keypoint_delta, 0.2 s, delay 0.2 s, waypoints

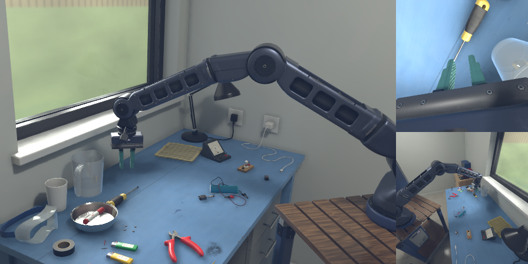R -223 623 1396, 0 100 0, -96 0 -28, 26. Camera 1506, 2 32 95, 100 -6 0

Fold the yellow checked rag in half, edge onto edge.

R541488608495499509503499490
